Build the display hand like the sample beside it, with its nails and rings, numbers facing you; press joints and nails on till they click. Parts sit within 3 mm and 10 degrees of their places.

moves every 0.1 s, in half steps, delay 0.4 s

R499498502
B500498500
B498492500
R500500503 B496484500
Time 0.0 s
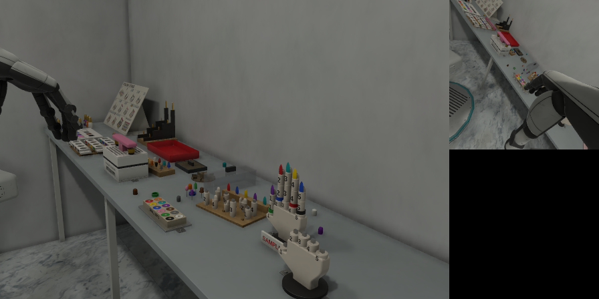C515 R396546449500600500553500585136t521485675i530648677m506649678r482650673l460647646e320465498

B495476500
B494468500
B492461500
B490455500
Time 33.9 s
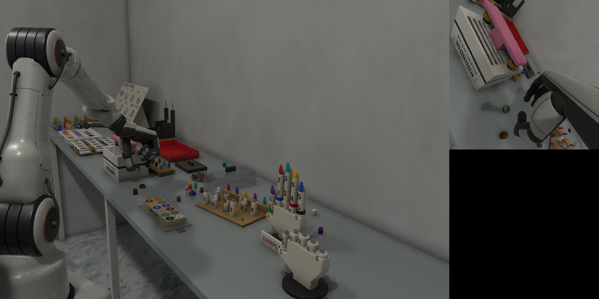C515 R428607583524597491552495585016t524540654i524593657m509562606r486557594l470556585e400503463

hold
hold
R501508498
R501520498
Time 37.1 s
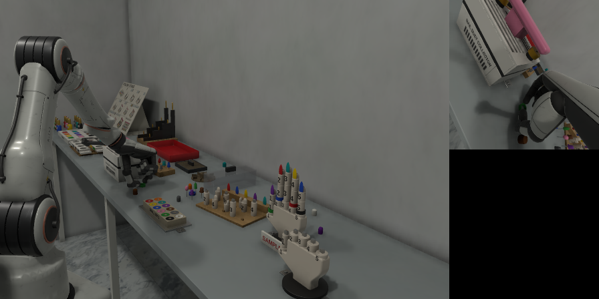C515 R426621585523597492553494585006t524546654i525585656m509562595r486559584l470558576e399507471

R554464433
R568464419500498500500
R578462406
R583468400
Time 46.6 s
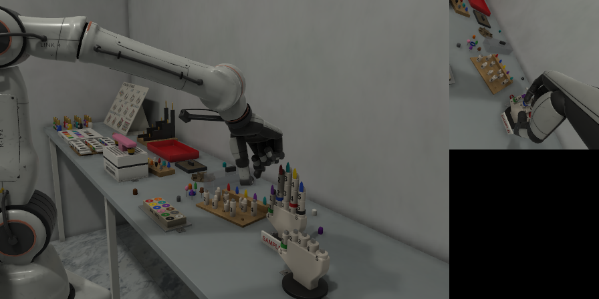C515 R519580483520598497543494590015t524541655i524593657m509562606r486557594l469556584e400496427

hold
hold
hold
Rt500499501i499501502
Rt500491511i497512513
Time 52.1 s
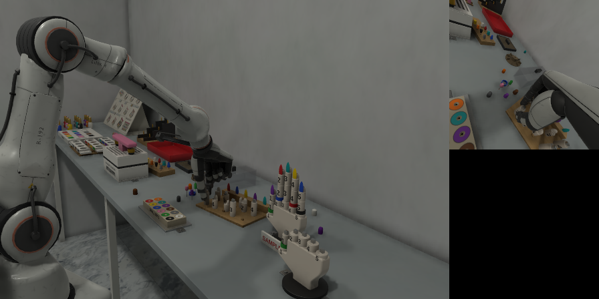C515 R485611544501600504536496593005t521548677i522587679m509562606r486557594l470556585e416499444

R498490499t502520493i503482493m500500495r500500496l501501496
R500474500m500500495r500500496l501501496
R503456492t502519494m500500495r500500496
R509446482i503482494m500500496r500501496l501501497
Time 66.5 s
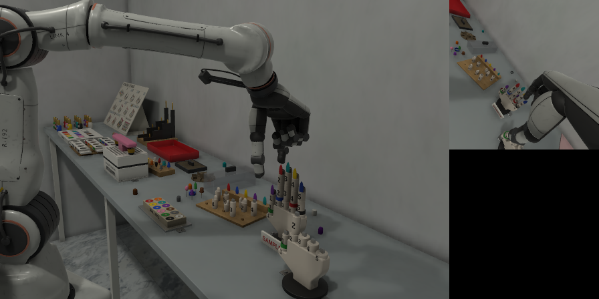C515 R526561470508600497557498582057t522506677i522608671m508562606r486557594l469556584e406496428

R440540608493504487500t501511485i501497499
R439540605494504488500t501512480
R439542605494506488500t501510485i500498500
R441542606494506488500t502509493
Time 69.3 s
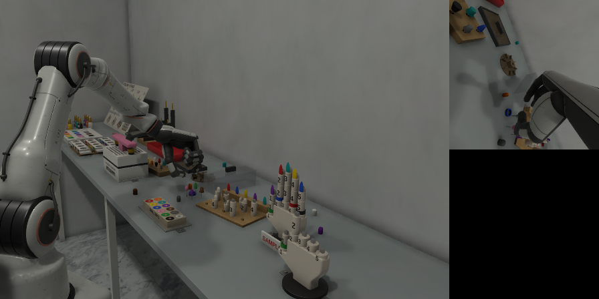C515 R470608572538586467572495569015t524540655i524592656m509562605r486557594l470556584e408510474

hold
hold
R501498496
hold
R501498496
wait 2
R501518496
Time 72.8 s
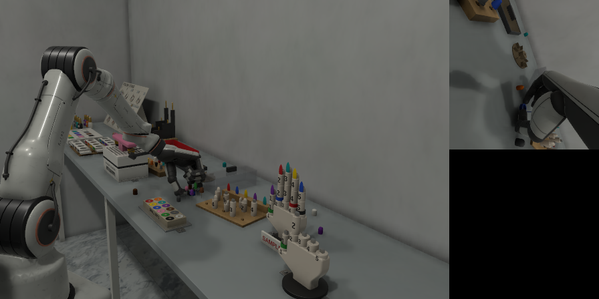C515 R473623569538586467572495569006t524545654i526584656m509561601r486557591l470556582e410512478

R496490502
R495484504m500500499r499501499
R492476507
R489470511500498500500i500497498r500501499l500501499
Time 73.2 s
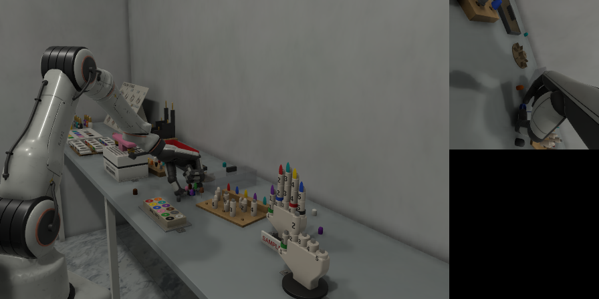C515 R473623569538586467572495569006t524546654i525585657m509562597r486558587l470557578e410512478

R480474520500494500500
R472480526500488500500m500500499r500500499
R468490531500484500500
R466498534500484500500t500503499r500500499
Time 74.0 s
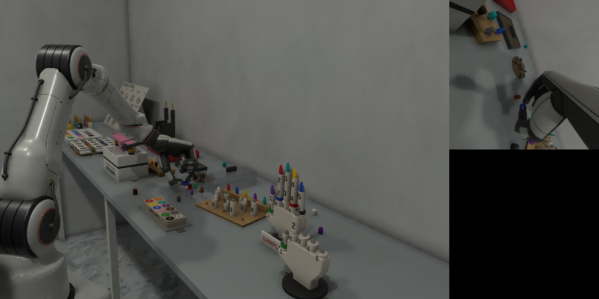C515 R466616576541586470566495575006t525546654i525584657m509562595r486559585l469558577e407512477

R494520505
R497514500
R500508500
R500504500
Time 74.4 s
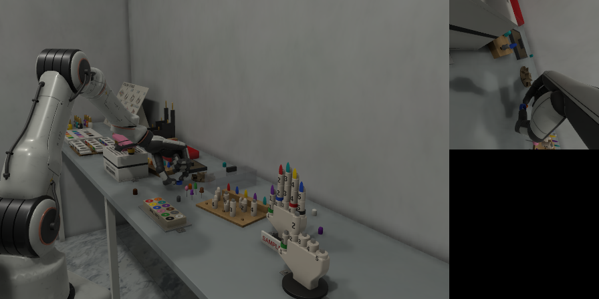C515 R460619583542586472562495578006t524546654i525584656m509562595r486559584l470558576e406514481

R501502498
hold
hold
R501498496t500501500i500498500
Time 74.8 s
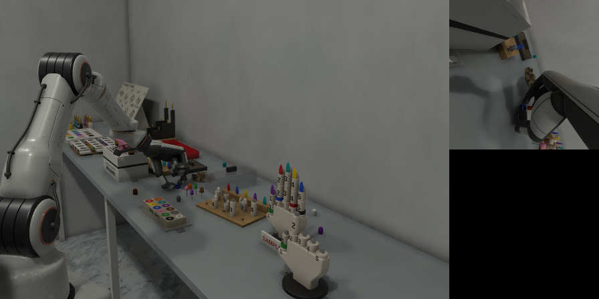C515 R459623584543586473561495579006t524546654i525584656m509562594r486559584l470558576e405516483

Rt500500501i500499500
Rt500499500i500501500
Rt500498500i500502500
Rt500497500i500503500
Rt500496500i499503500
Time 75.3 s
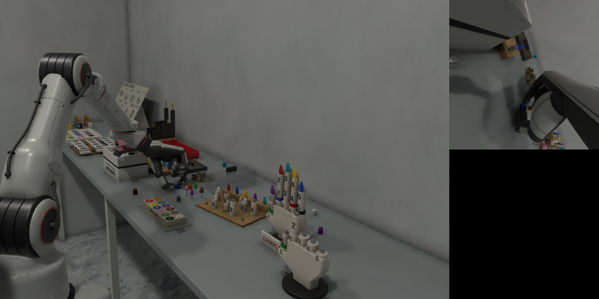C515 R459623584543586473561495579006t524546654i525585657m509562594r486559584l470558576e405516483

Rt500493500i499506499m500500504r500499503l500499502
Rm500499507l500498505
Rt501495500m500500508l500498506
Rm500500506r500500503l501499505
R501496498505502506500
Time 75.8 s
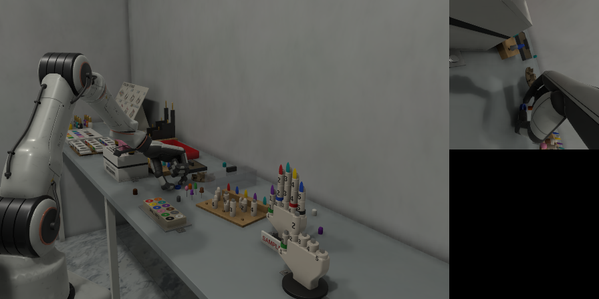C515 R459623584543586473561495579010t524543654i525588657m509562594r486559584l470558576e405516483

R502494497513504515500m500500502r500500503l501500502
R505492494520506523500t500501501r500500503
R504490495523508526500t500504501m500500501
R504492495522508524500t500504500r500499502
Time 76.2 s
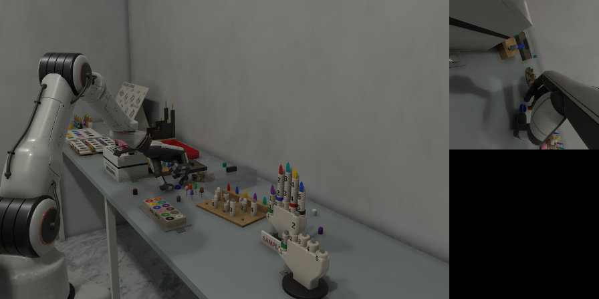C515 R459623584543586473561495579019t524537654i524593656m509562603r486558588l469555582e405516483

R504496495522508524500r500499502
R505496494522510524500
R505496494522510524500
R504496495523508523500
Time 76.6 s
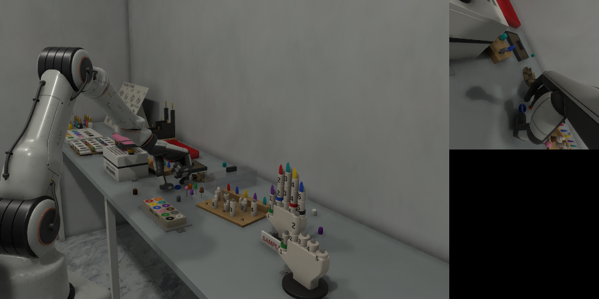C515 R459623584528594483565494575018t524538655i524593656m509561605r486558592l470555584e408512478

R505500494524510521500
R502500494519508517500
R501498496
hold
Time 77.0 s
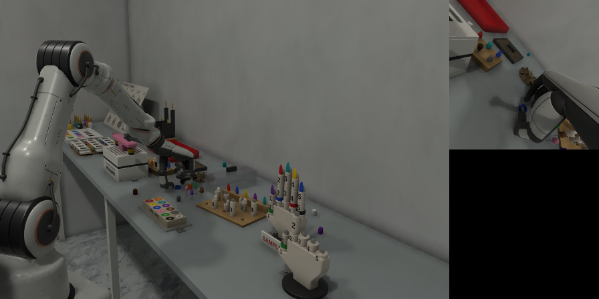C515 R458623585510599497571495570015t525540654i524593656m509561605r486557594l470555584e411509472

hold
hold
R504502495
R506506492t500501500i500498500
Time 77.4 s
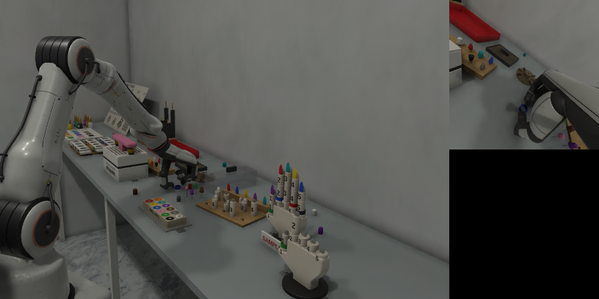C515 R458623585498599510575495566015t525540654i524593656m509561605r486557594l470555584e412507468

R505506494t500504500i501496500
R501502496
Rt500504500i501496500
Ri500496500
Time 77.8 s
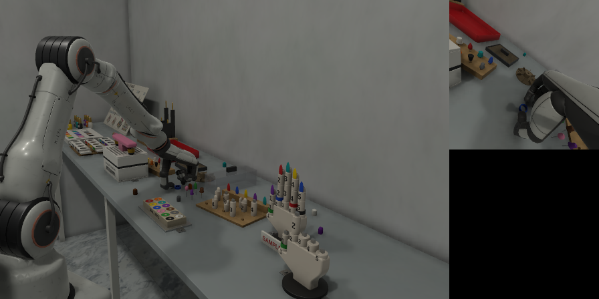C515 R459623584498599510575495566015t525540654i524593656m509561605r486557594l470555584e412507468

Rt500502500i500496500
Rt500503500i500496500
Rt500499500i500499500
Rt500501499i500498499m500500497r499500497l500501497
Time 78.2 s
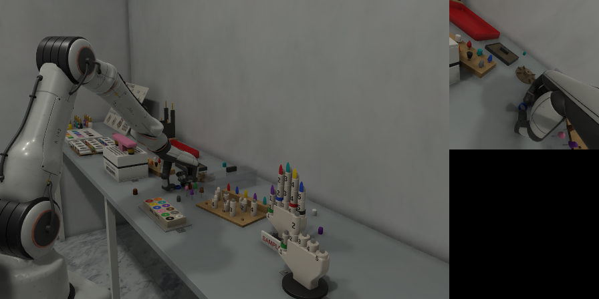C515 R459624584498599510575495566009t525545655i525588656m509561605r486557594l470555584e413507469

Rm500500495r500500496l501500496
Rt500504499i500497499r500500496l501500496
Rm500500495r500500496l501501496
Rm500500496r500500496l500501497
Rm500500496r500501496l500501497
Rm500501497l500501498
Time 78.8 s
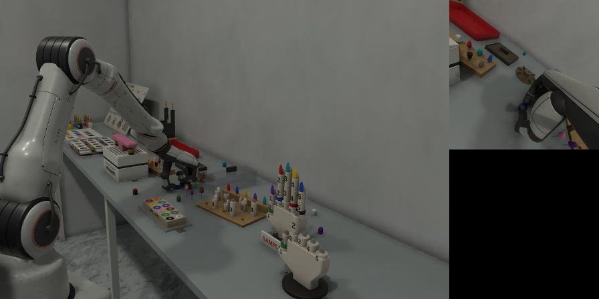C515 R459624584498599510575495566007t525545654i525586656m509562602r486557591l470556582e413507469

Rr499502498
hold
hold
R501496498
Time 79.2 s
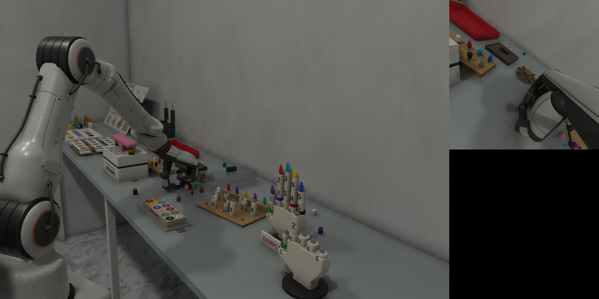C515 R459624584498599510575495566006t524546655i525585656m509562596r486557586l470557578e413507469

R501494498
R500490497
R500488497
R500476497i500497499r500501499
R501466496
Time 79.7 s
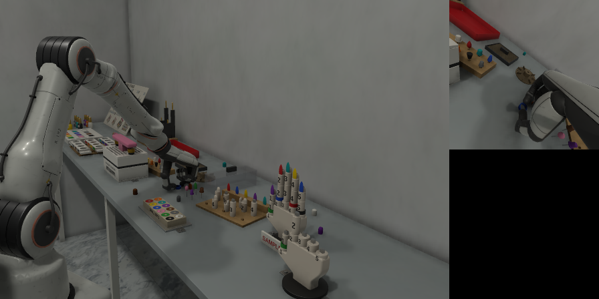C515 R459624584498599510575495566006t524546654i525585656m509563595r486559584l469558576e413507469

R509454485
R518450471
R529454449
R542458429
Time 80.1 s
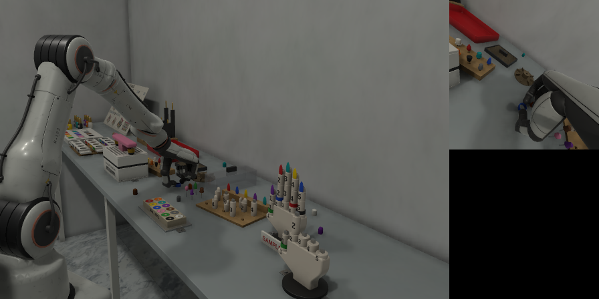C515 R459620584498599510575495566006t524547655i525585656m509563595r486559584l469558576e412506467

R554460410
R561460398500498500500
R565462393
R564464391
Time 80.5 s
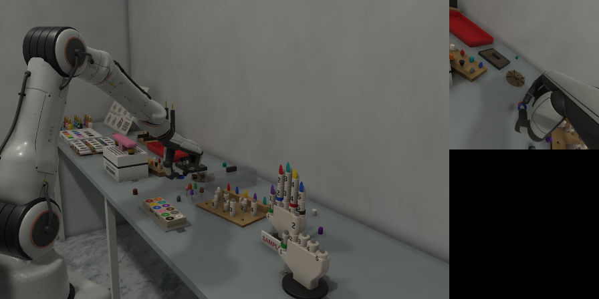C515 R464610576499599510575494566006t524547655i525585656m509563594r486559584l469558576e411503459

R563466392
R566466392
R566466392
R564466391
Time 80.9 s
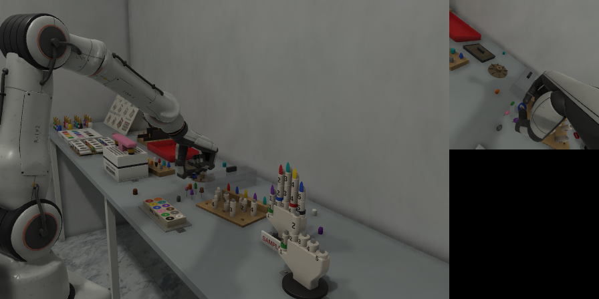C515 R477602554498599511574494566006t524547655i525585656m509563594r486559584l469558576e409498443

R564466391
R566466392497498500500
R565466393
R566466392
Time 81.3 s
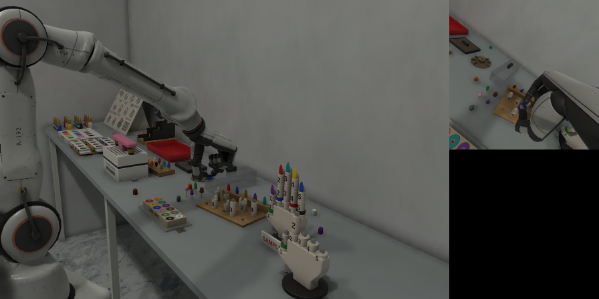C515 R489596533498599512574494566006t524547655i525585656m509563594r486559584l469558576e403496431

R564466391
R565466393
R566470392
R566474389496498502500
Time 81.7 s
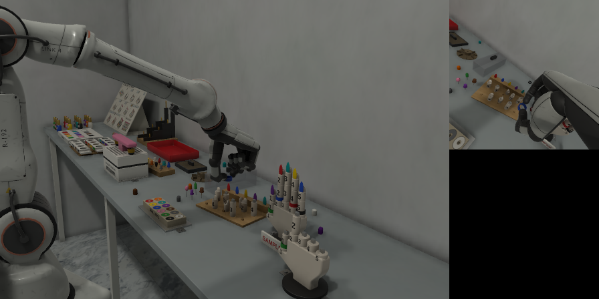C515 R505587507498599512574493567006t524547655i525585656m509563594r486559584l469558576e399496427

R566476389
R566478392
R565480393
R562482394
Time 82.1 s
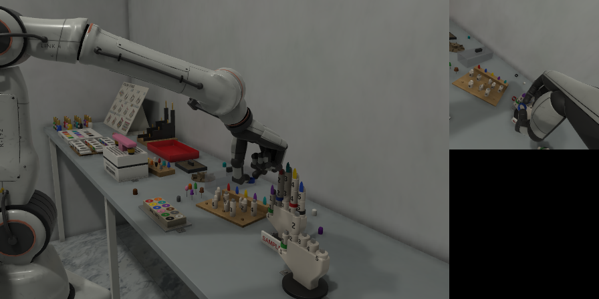C515 R519580483498599511573493568006t524547655i525585656m509563594r486559584l469558576e400496427

R551484411
R543488427
R532504449
R522520462
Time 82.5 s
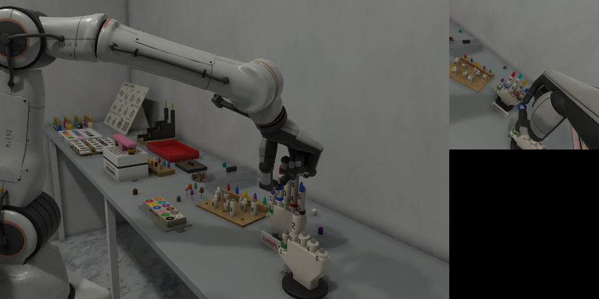C515 R533575460498599511573494568006t524547655i525585656m509563594r486559584l469558576e411497427

R512528479
R505528491
R500516497
hold
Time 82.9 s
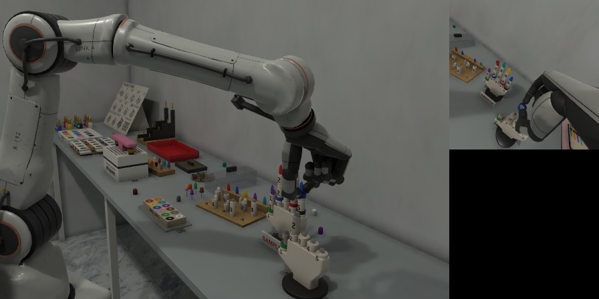C515 R542575445498599510573495568006t524547655i525585656m509563594r486559584l469558576e421499425

hold
hold
R499500502
hold
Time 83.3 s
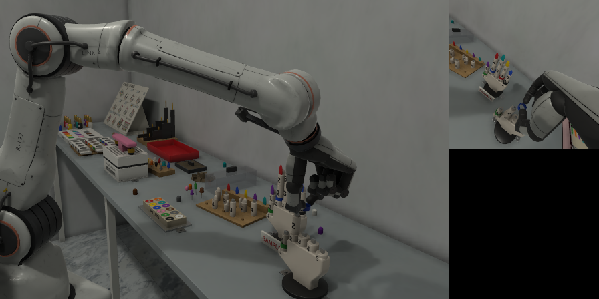C515 R543580443497599510573495568006t524547655i525585656m509563594r486559584l469558576e424499424

R492502507498498499500
R482508517495498496500
R483514519492500497500
R490518510
R496520502
R498516499
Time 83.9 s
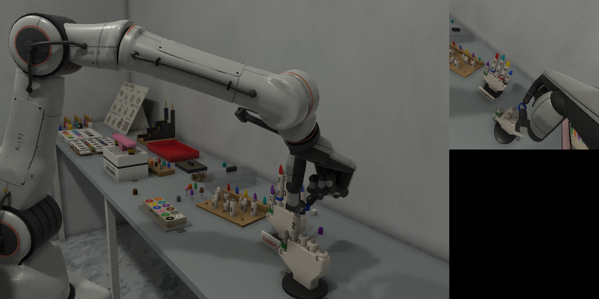C515 R543580443498600509573495569006t524547655i525585656m509563594r486559584l469558576e423499424

R500512500
R500512500
R497512500
hold
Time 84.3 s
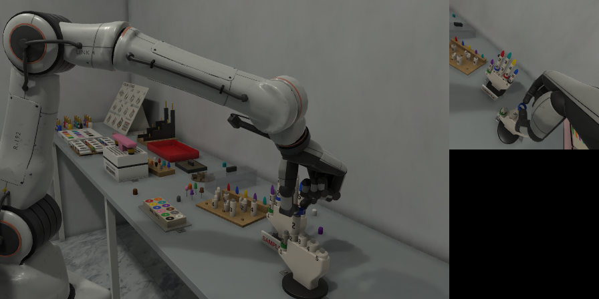C515 R541584445499600506573496569006t524547655i525585656m509563594r486559584l469558576e421498425

Rt501502500
Rm500500501r500500501
Rl501500501
Rm500500502
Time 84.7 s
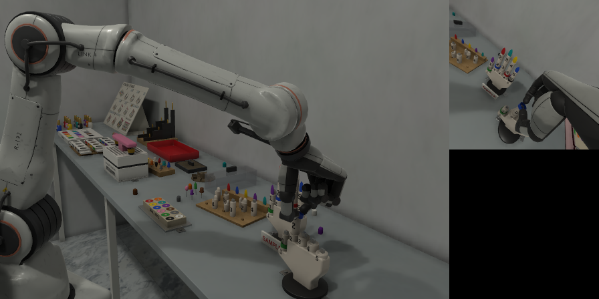C515 R541587445499600506573496569005t524547654i525585657m509563594r486559584l469558576e422499425

Rr500500501
R498500503
hold
hold
hold
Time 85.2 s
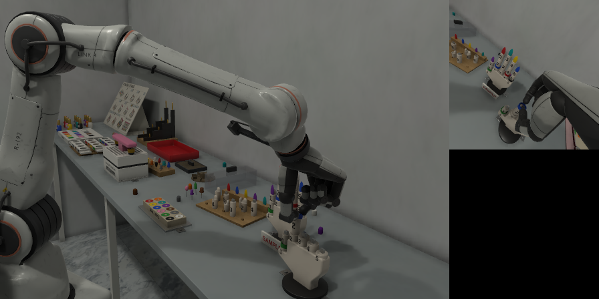C515 R541587445499600506573496569005t525547654i525584656m509562595r486559585l470558577e422499425

R497498500
Rl500499500
R497500500
R497502500
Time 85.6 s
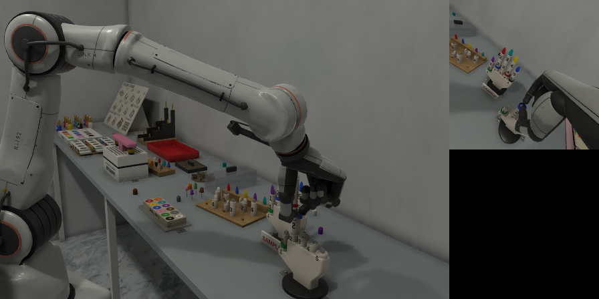C515 R540587445499600506573496569005t525547655i525584656m509562596r486559585l470558577e421499425

R497504500
R497506500
hold
hold
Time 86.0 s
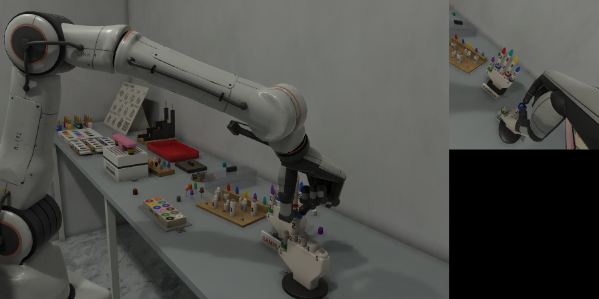C515 R540587445499600506573496569005t525547655i525585657m509562596r486559585l469557577e421499425

R496504499m500500499
R494502498i501497499r500500499l501501499
R496504499m500500498
R496506499
R496508499
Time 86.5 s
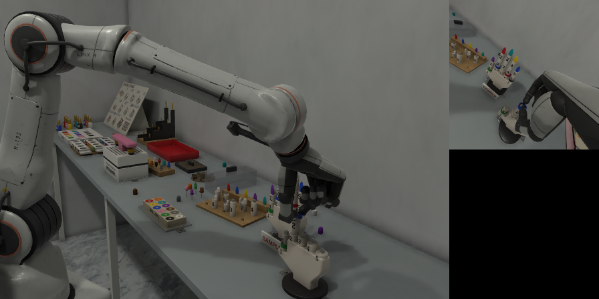C515 R540587445499600506573496569005t525547655i525585656m509562596r486559585l469557577e421499425

R496510499
hold
hold
R497504500
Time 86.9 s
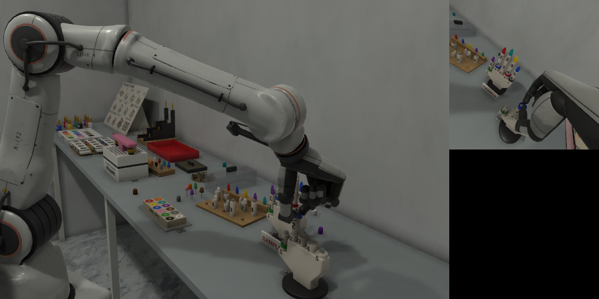C515 R540587445500600507573496569005t525547655i526585656m509562594r486559585l470558577e421499425

R498500503
R498496503
R497492500501500498500
R497490500508500493500
R497490498514500488500i500497499r499500499
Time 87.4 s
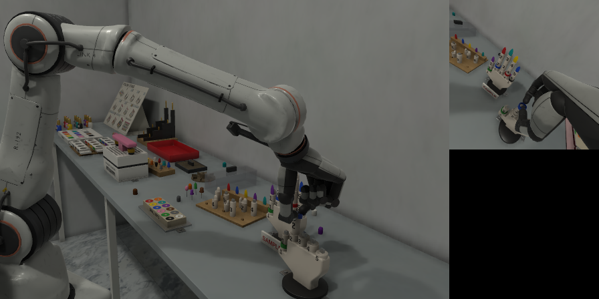C515 R540587445499600506573496569005t525547655i526585656m509562594r486559585l470558577e421499425

R497494498517500488500m500500501r499500500
R497498498519500489500
R497500498517500488500t501503499
R498498496516500489500i501496499
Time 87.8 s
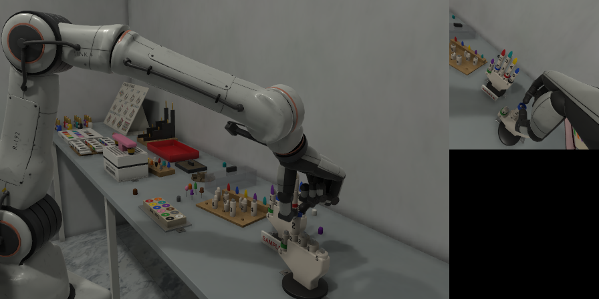C515 R540586446502599510572491568005t525547655i526585657m509562594r486559585l470558577e420498425

R498498499511500493500m500500499r500500499
Rt500502499i500497498m499500500
Rm500500501r500500501l500500501
hold
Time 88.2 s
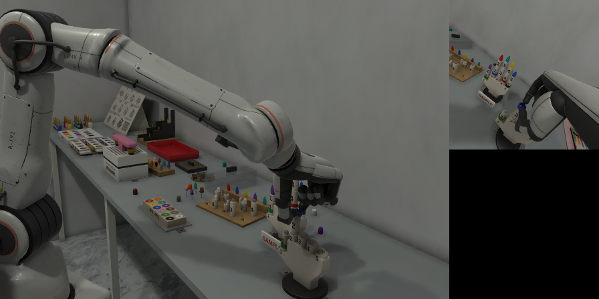C515 R540585446512597523571476566005t525547655i525584657m509562595r486559585l470558576e418498424

Rl501499501
R496498499500500490500
R496498499502500478500
R496498499
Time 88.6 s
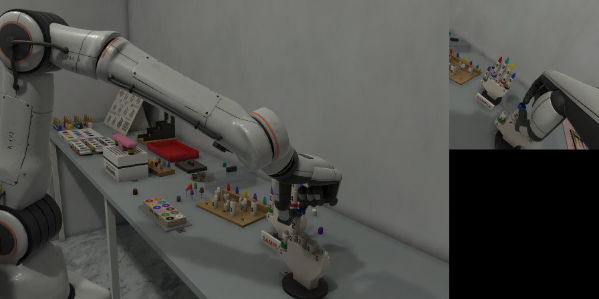C515 R541585446514596526570472565005t525547654i525584657m509562595r486559585l469558577e418498423

R498502499501500496500
R500504500
R500506500
R499506502
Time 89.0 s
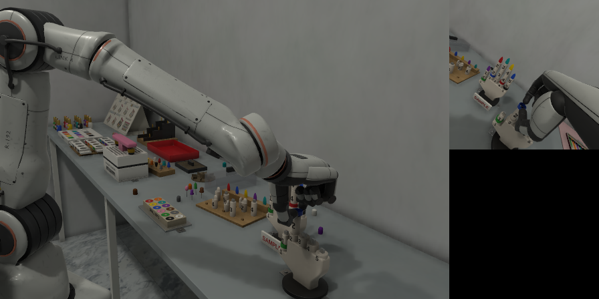C515 R541584445523594527567465565005t525547654i525584657m509562596r486559585l470557578e415497424

R497506500
R497508500
R500506500
hold
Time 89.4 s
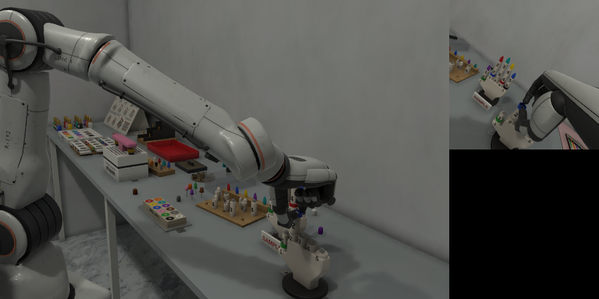C515 R541586445523593527567465565005t525547654i525585657m509562596r486559585l470557578e415497424

hold
hold
R497506500
R499514502
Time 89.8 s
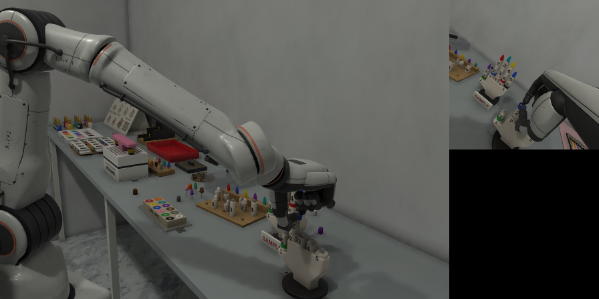C515 R541587445523593527567465565005t525547654i525584657m509562596r486559585l470557578e416497423

R499522502
R499524502
R497530500
R497528500
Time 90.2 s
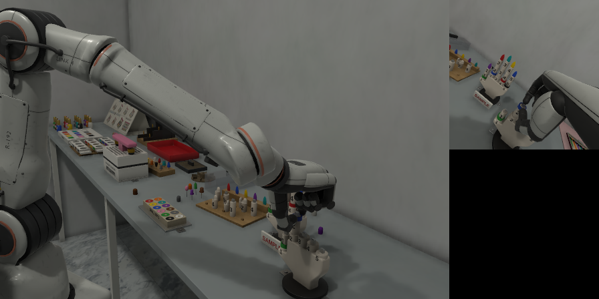C515 R541588445523594527567465565005t525547654i525584657m509562596r486559585l470557578e416497423

R499522502
R499514502t500502500i501496499
Ri501495499
Rm500500499r500500499l500501499
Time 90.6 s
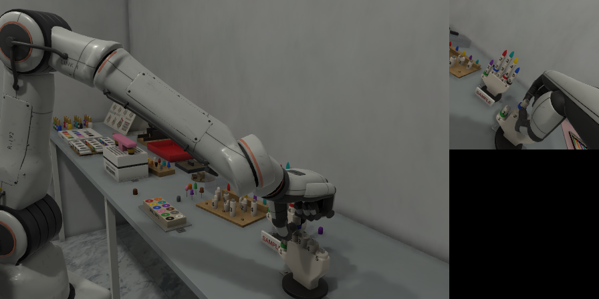C515 R541593445523594527567465565005t525547654i525585656m509562596r486559585l470557578e418498423

R497502500
Rt501503499r500501498
Ri500497499r500500499
Rt500501500i500499500r500500501
